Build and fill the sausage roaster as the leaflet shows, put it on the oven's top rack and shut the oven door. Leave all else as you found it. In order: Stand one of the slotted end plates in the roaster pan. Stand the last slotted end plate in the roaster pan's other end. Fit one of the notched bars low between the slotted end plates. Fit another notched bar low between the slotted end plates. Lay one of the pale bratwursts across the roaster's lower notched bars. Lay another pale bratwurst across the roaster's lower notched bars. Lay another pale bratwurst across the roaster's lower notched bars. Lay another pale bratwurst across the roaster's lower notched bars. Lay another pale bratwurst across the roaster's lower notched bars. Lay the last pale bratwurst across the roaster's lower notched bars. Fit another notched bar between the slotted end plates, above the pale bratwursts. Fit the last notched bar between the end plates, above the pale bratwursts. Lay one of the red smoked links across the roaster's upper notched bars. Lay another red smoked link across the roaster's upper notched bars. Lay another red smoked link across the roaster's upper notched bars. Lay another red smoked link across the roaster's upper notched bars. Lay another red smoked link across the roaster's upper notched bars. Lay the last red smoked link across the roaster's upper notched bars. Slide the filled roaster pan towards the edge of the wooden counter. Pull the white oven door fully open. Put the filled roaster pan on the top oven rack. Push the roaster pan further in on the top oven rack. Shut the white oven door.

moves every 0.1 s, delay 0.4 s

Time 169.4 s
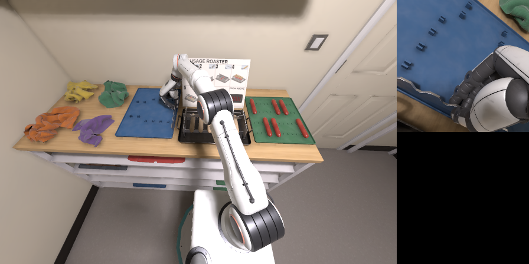C554 R454663426522598498403522508000t521556676i534575679m509577678r486557590l470556581e508580333 E503553

R499494500501498509500r500501496l500501497
R500494500501499509500
R499495500500499509500m500493497r499501496l500501497
R500495500500499508500
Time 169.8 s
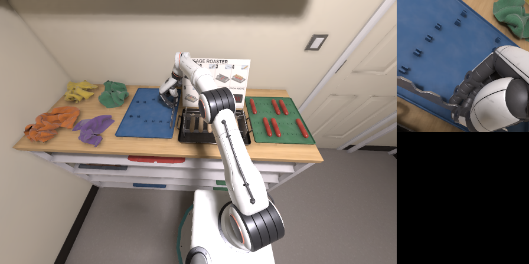C554 R453659426514599499401514507000t521556677i534575678m509577678r486557586l470557577e510577332 E503553

hold
R500498499r500502499l500501499
hold
hold
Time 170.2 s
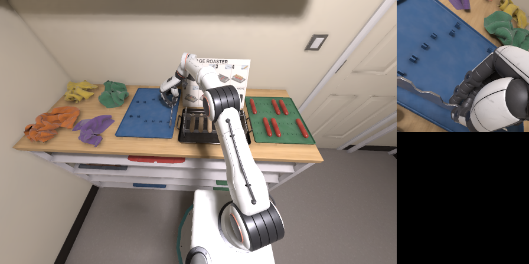C554 R451658427501600500400501505000t521556677i534575678m509577678r486558581l469558573e513576332 E503553

R501483497r499502499
R501469492
R500474478501501501500
R500490463
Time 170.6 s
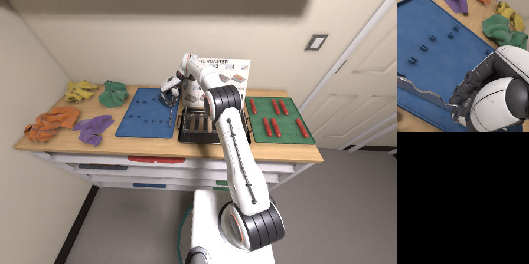C554 R451658427501600500400501505000t521556677i534575678m509577678r486560580l469559572e513576332 E503553

R500496454500502500500
R501495450499503499500
R504493448499506500500
R507491450499511500500
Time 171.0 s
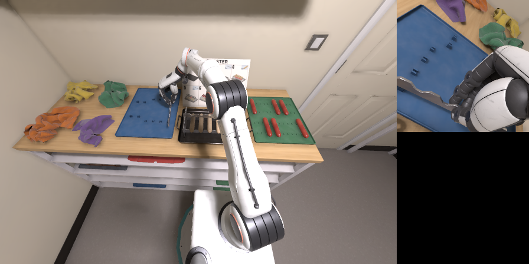C554 R451649418499600501400499506000t521556677i534575678m509577678r485561579l469560572e515563324 E503553

R510488458499515500500
R512486468500516500500
R514486477500517500500
R516487482499518500500
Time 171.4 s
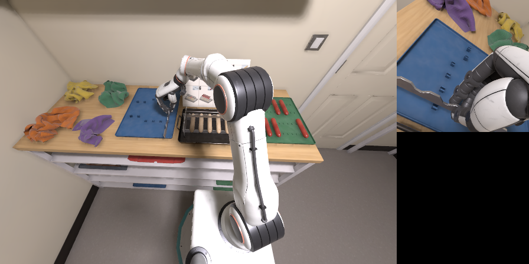C554 R452647396499600501401499517000t521556677i534574678m509577678r485561579l469560572e519546304 E503553

R519490485499518500500
R522491488500518500500
R526493491500517499500
R528496494500517499500
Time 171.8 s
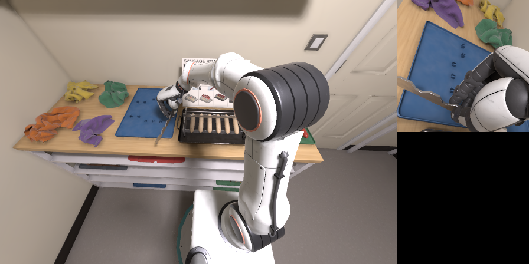C554 R457641386499600501410498543000t521556677i534574678m509577678r485561579l469560572e524536287 E503553

R530498496500518499500
R532499498500517499500t503516495m499493496
R533499499500517499500
R533500498500518499500
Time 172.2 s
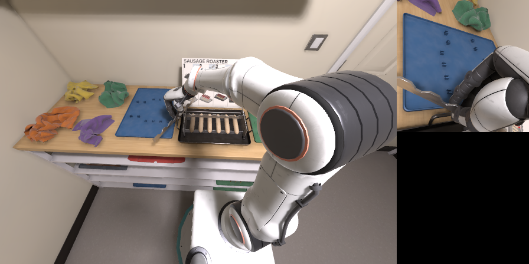C554 R468639381498600502425498566000t521556677i534575678m509577678r485561579l469560572e529533274 E503553

R533500498501518499500
R534500499501518499500
R533499499500518499500
R533500499500518499500
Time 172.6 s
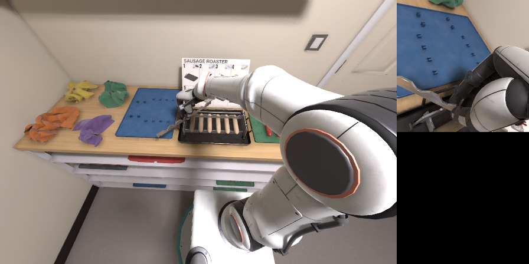C554 R483639380498600502449497586000t522556677i534575678m509577677r485561579l469560572e533532265 E503553

R534499499500518499500
R533500499500518498500
R534500500500518498500
R534499499500519498500
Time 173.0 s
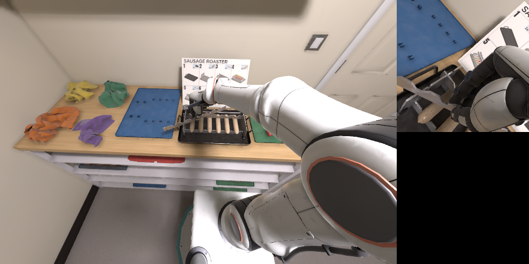C554 R496639380497600503472496596000t522556677i534575678m509577677r485561579l469560572e535531257 E503553

R531499499500517499500
R525499500500513499500
R518499500500509498500
R509499500
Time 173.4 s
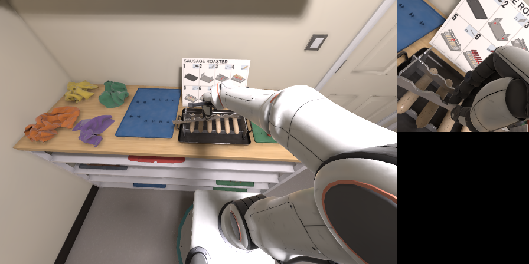C554 R510639379498600504500496600000t522556677i534575678m509577677r485561579l469560572e536532252 E503553

hold
hold
hold
hold
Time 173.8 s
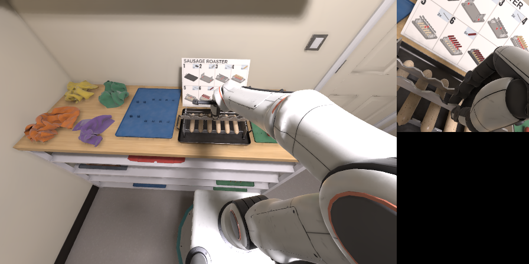C554 R517639379499600505513496599000t522556677i534575678m509577677r485561579l469560572e536532251 E503553

hold
R500500500
hold
hold
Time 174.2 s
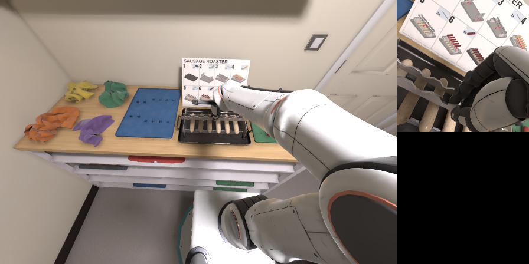C554 R518639379499600504513496599000t522556677i534575678m509577677r485561579l469560572e536532251 E503553

R501499500
hold
R501500500
R501504500499500501500
R502509499499499502500
R502510499
R501511499
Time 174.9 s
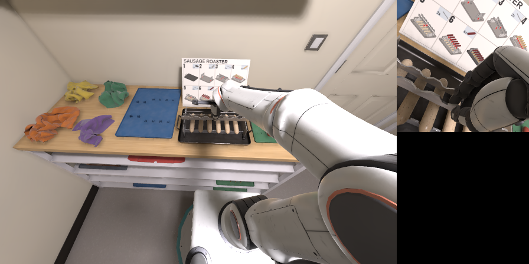C554 R517639380500600504513496599000t522556677i534575678m509577677r485561579l469560572e536532252 E503553

R500514500
R500516500
R501514499
R501511499
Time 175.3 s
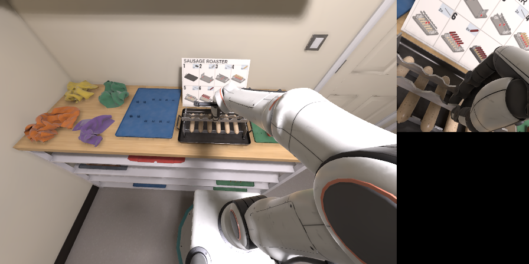C554 R518643380498600503512497599000t522556677i534575678m509577677r485561579l469560572e535532254 E503553

hold
hold
Rt503512496i498493498m500495498
Rt501504499i499498499m500498499
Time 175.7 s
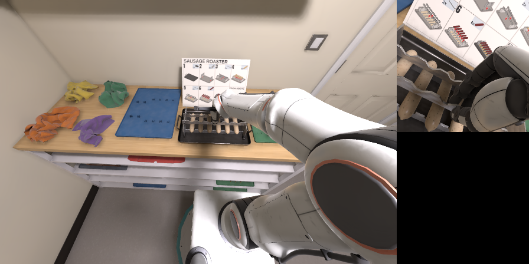C554 R518651380498600503512497599000t522556677i534575678m509577677r485561579l469560572e535531258 E503553

R501499500t500499500i500501500m500501500
Rt500499500
R500499500t500498500i500502500m500502500
R501496499t500498500i500502500m500502500
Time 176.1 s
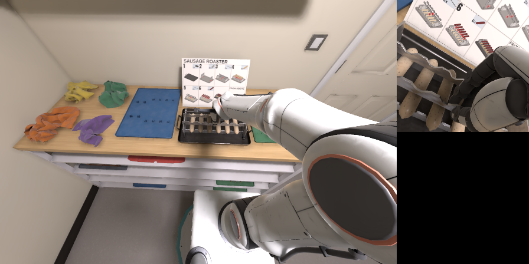C554 R518651380498600504512497599000t522555677i534575679m509577677r485561579l469560572e535531258 E503553

R504483499500501501500t500495500i500507500m500506500r500499502l500499502
R510473500500503501500t500490499i500512499m500511500
R526478500500509500500t500489500i500514500m500512500r500497508l501497507
R543491501500514499500i499509500m500507501r500498506l502496506
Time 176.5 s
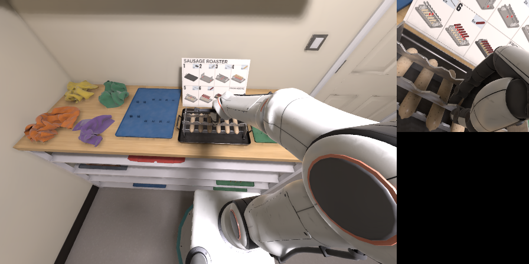C554 R518650380498600503512497599004t521553677i534577679m509579677r485561579l469560572e535531258 E503553

R552498501500516499500t500497500l501498507
R552499500500517499500r500500503l501500505
R552499500500517498500r500500503
R553499501500517498500r500500503l501500503
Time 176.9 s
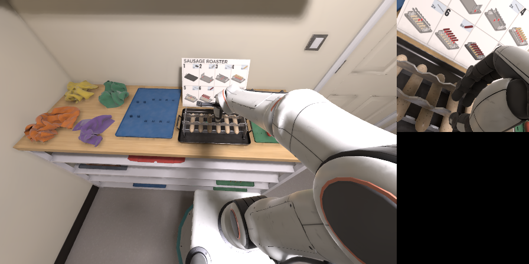C554 R529642380498600504525497597029t521541677i534592678m509592678r485558587l469556579e535532252 E503553

R553499501500517498500r500500503
R552500500499517497500r500500503
R554502500499517497500
R553504501500517498500r500499502
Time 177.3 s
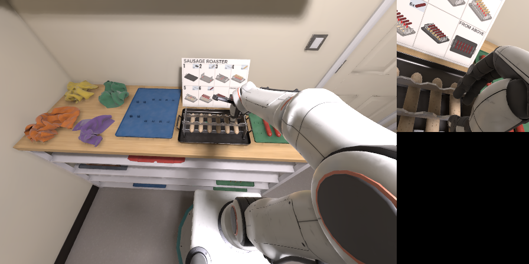C554 R551642380498600504548497588030t521541676i533592678m509592678r486558590l470556584e534532254 E503553

R553505500500517498500r500499501
R552506500500517497500
R552507501500518497500
R551507501500517497500
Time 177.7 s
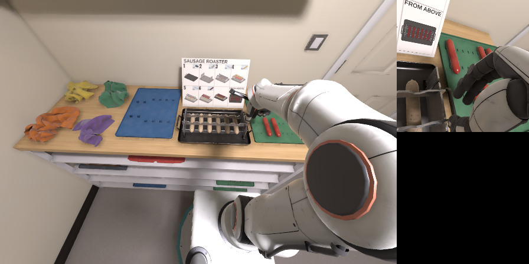C554 R571642380500600504566497575030t521541676i533592678m509592678r486558593l470555585e535531261 E503553

R552507500500517497500
R551507500500517498500
R552507501500517498500
R551507501500517497500
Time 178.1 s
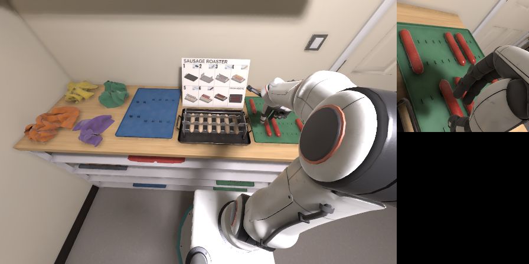C554 R594645381502600503583497556030t521541676i533592678m509592678r486557594l470555585e539532272 E503553

R552507501500517497500
R551508500500517497500
R552508500500517497500
R550507501500516498500
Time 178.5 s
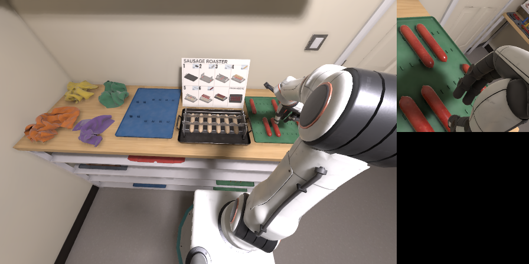C554 R617648381503600502594496533030t521541676i533592678m509592678r486557594l470555585e547536284 E503553

R542506501500514498500
R533505500500511498500
R518502499500506498500
hold
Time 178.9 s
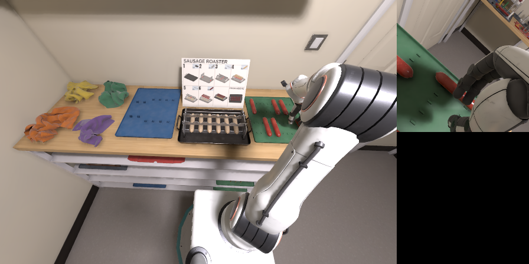C554 R642652381505600500600495506030t521541676i533592678m509592678r486557594l470555585e557543296 E503553

hold
hold
hold
hold
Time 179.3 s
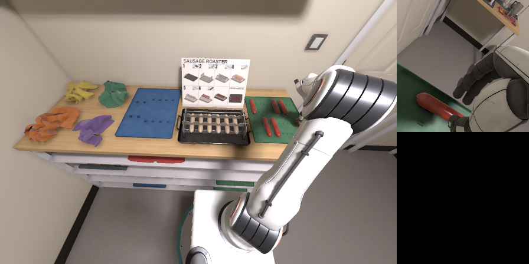C554 R651654381506600499600494495030t521541676i533592678m509592678r486557594l470555585e562547300 E503553

hold
R498499499
hold
hold
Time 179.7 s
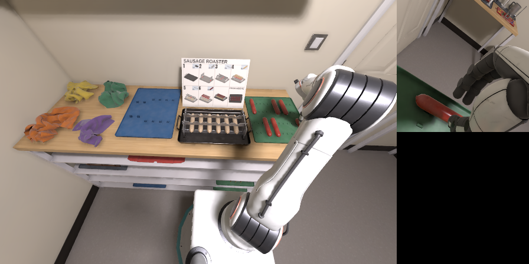C554 R651654381507600499600493495030t521541676i533592678m509592678r486557594l470555585e562547300 E503553

hold
R500511498501500500500
R500522496
R500524497
R499519498500500499500
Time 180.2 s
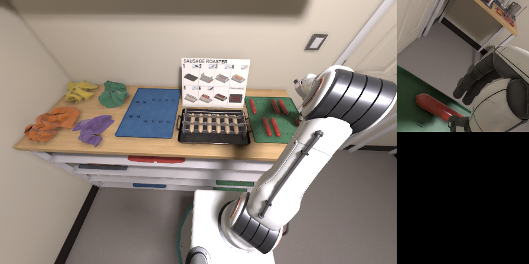C554 R650654381507600499600493495030t521541676i533592678m509592678r486557594l470555585e561547300 E503553

R499510499
hold
hold
hold
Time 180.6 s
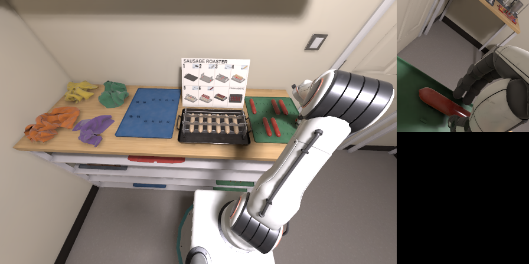C554 R651662381507600500600493495030t521541676i533592678m509592678r486557594l470555585e563549303 E503553

Rt500504501i500495500m500494500
R500499500t500504500
Rt500505500i500494500m500494500
R499500500i500499500m500498499
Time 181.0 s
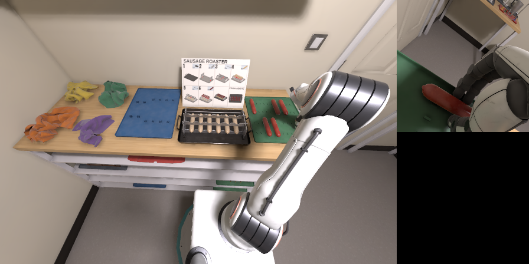C554 R651664381507600500600493495030t521541676i533592678m509592678r486557594l470555585e563549303 E503553

R499500501t501508498i500497499m500496498r500500498l500500498
Rt501513497i499495498m500494497r500500496l501500496
Rt502514496i499494498m499493497r500500496
R499497500i499493498m499492497r500500496l501501496
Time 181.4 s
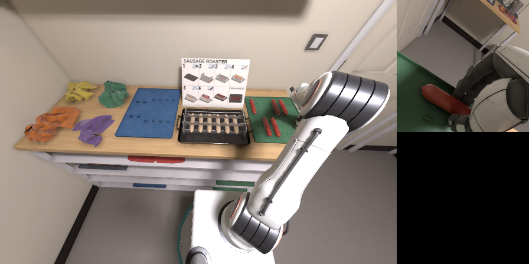C554 R651664381507600500600493495023t521543677i534588679m509588679r486557594l470555585e564549303 E503553

R499485499r500500496l501501496
R495472497r500501496
R479472497r500501496l500501497
R461479499r500501496l500501497
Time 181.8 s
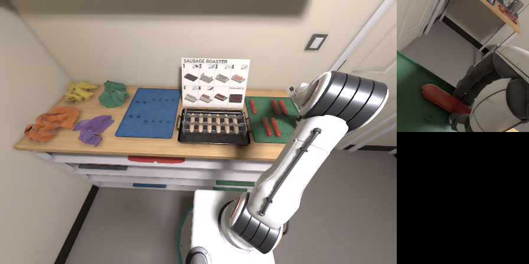C554 R651664381507600500600493495021t521545677i533587678m509587678r486557589l470556581e564549303 E503553

R452485501500500501500
R449487501t501513496r500501497l500501497
R449489501
R449489502r499502498l500501498
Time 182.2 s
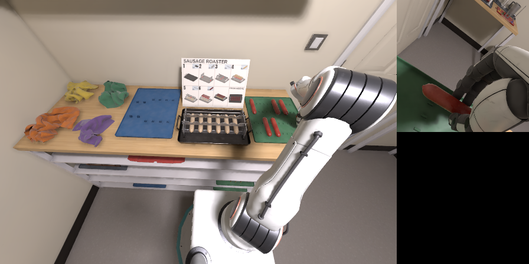C554 R642654381507600500600493495021t522545677i533587678m509587678r486558584l470557576e557544298 E503553

R449489502500500502500
R449489501
R449490501499500502500m500494498r500502498l500501499
R448490502
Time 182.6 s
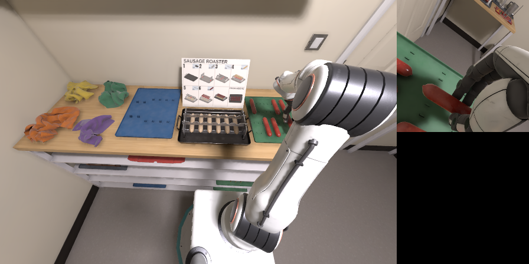C554 R620649382507600501600493495021t522545676i533587678m509587678r486559581l469559573e548539293 E503553

R448489502499500502500
R448489501
R448490502500500503500
R449491502
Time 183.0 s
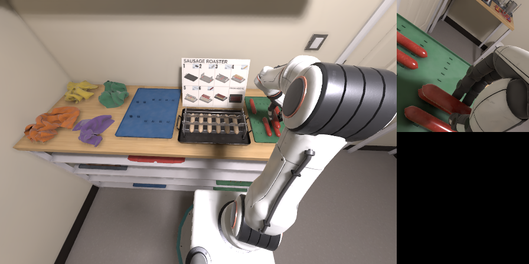C554 R597644383507600501600493495021t522545676i534587678m509587678r486561579l469560572e540537288 E503553

R449493502
R449495502
R448497502499500502500
R448499502
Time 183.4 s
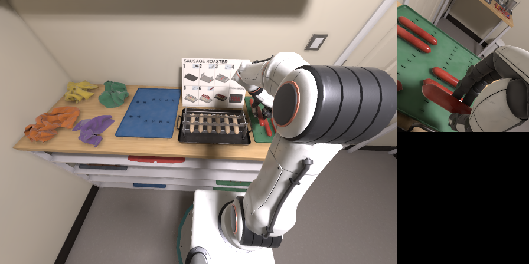C554 R574640384505600501600495495021t522545676i534587678m509587678r486561579l468560572e535535285 E503553

R448500502
R448501501500499503500
R448501502
R448502501
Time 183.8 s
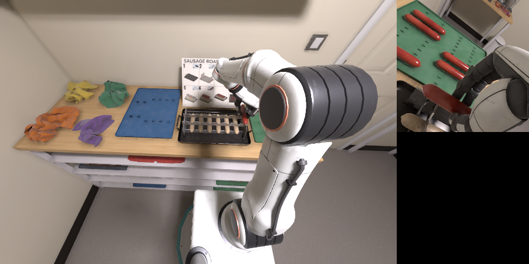C554 R552638385505600501600495495021t522545676i534587678m509587678r486561579l468560572e530536287 E503553

R449501502499500502500
R448501502
R448502502500500502500
R448502502
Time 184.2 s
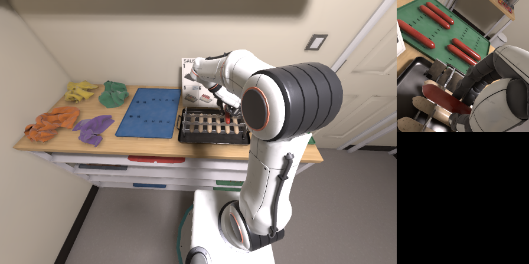C554 R529639386503600501600497495021t522545676i534587678m509587678r486561579l468560572e524538290 E503553

R449501502500500502500
R451501502
R456501501
R466501501t500513497
